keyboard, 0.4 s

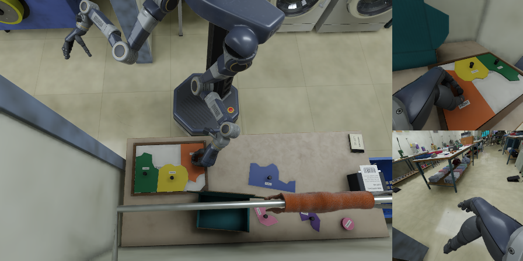R -611 1033 748, 8 71 -70, -99 0 -11, 96, tips 15 -12 123, 21 106 124, 4 106 125, -13 107 122, -28 104 102. L -16 1108 222, -64 76 7, 12 0 99, 5, tips 15 -31 124, 16 -57 126, 6 -45 65, -10 -42 57, -22 -41 53. Base. Camera 1133, 0 95 31, 100 0 0

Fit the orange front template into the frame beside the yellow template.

L> x1 thumb -1 8 1 index -1 -8 2
